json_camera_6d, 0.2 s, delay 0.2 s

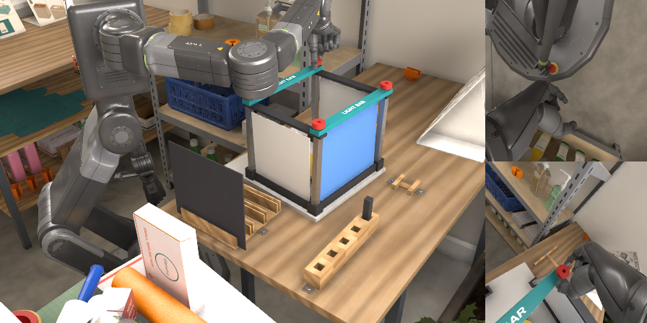R 205 -276 1398, 5 84 55, 38 -52 76, 21, tips 15 21 124, 15 72 126, 7 43 73, -10 40 65, -21 39 59. L -361 139 2050, -7 16 98, -33 -93 13, 27, tips 15 -17 124, 15 -76 126, 7 -44 74, -10 -40 66, -21 -39 59. Base. Camera 1629, -5 -83 -56
{"right": {"position": [0.205, -0.276, 1.398], "rotation": [-0.924, -0.167, 0.344, 0.378, -0.524, 0.763], "gripper": 0.021, "thumb": [0.015, 0.021, 0.124], "index": [0.015, 0.072, 0.126], "middle": [0.007, 0.043, 0.073], "ring": [-0.010, 0.040, 0.065], "little": [-0.021, 0.039, 0.059]}, "left": {"position": [-0.361, 0.139, 2.050], "rotation": [-0.941, 0.317, -0.117, -0.331, -0.935, 0.129], "gripper": 0.027, "thumb": [0.015, -0.017, 0.124], "index": [0.015, -0.076, 0.126], "middle": [0.007, -0.044, 0.074], "ring": [-0.010, -0.040, 0.066], "little": [-0.021, -0.039, 0.059]}, "base": [0.000, 0.000, 0.000]}

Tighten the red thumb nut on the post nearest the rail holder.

{"right": {"position": [0.202, -0.276, 1.401], "rotation": [-0.924, -0.171, 0.341, 0.378, -0.531, 0.758], "gripper": 0.018, "thumb": [0.015, 0.024, 0.124], "index": [0.015, 0.068, 0.125], "middle": [0.007, 0.043, 0.074], "ring": [-0.010, 0.040, 0.066], "little": [-0.021, 0.039, 0.059]}, "left": {"position": [-0.360, 0.139, 2.050], "rotation": [-0.941, 0.317, -0.117, -0.331, -0.935, 0.129], "gripper": 0.027, "thumb": [0.015, -0.017, 0.124], "index": [0.015, -0.075, 0.126], "middle": [0.007, -0.044, 0.074], "ring": [-0.010, -0.040, 0.065], "little": [-0.021, -0.039, 0.059]}, "base": [0.000, 0.000, 0.000]}
